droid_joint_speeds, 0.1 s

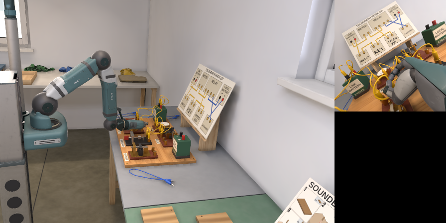R joints -11 48 129 -74 80, 603 145 80, 62 73 -29, 76 -65 0, 0, tips 19 38 105, 19 52 108, 7 45 63. Torso joints 649. Base. Camera 38 -1443 755, 39 86 -33, 92 -39 7

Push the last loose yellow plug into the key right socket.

[-0.01, -0.06, 0.04, 0.01, 0.00, 1.00, 0.000, 0.000, 0.000, 0.000, 0.000, 0.000, 0.000, 0.000, 0.000, 0.002, 0.000, 0.000, 0.00]
